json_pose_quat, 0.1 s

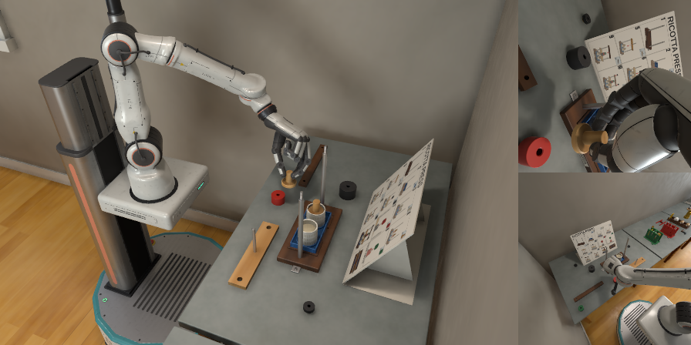R 530 115 138, 12 -52 -85, 97 25 -2, 13, tips 21 47 176, 33 83 178, 9 81 178, -14 61 79, -31 60 72. Base. Camera 914 -966 1055, -32 71 -62, 92 38 -4
{"arm": {"position": [0.530, 0.115, 0.138], "rotation": [0.212, 0.585, 0.762, -0.176], "gripper": 0.013, "thumb": [0.021, 0.047, 0.176], "index": [0.033, 0.083, 0.178], "middle": [0.009, 0.081, 0.178], "ring": [-0.014, 0.061, 0.079], "little": [-0.031, 0.060, 0.072]}, "base": [0.000, 0.000, 0.000]}

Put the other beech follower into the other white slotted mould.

{"arm": {"position": [0.550, 0.068, 0.148], "rotation": [0.218, 0.576, 0.769, -0.171], "gripper": 0.000, "thumb": [0.022, 0.060, 0.173], "index": [0.033, 0.076, 0.175], "middle": [0.009, 0.075, 0.175]}}
